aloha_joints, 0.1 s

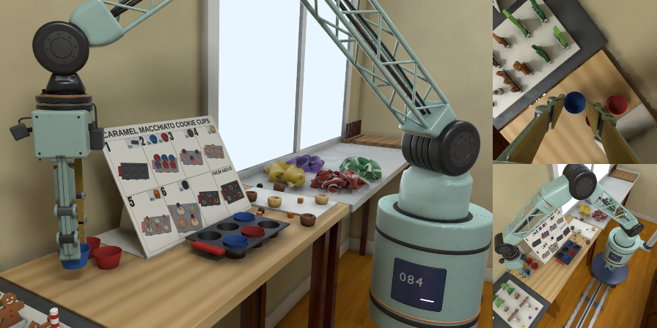R joints 35 43 83 0 54 11, 755 -512 88, 1 0 -100, -73 -69 0, 53. Torso joints 13. Base. Camera 1216 133 397, -84 -50 -21, -52 85 2
[0.616, 0.754, 1.440, 0.002, 0.941, 0.198, 0.30, 0.013, 0.000, 0.000, 0.000]

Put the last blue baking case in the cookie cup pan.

[0.621, 0.696, 1.486, 0.003, 0.959, 0.192, 0.28, 0.013, 0.000, 0.000, 0.000]
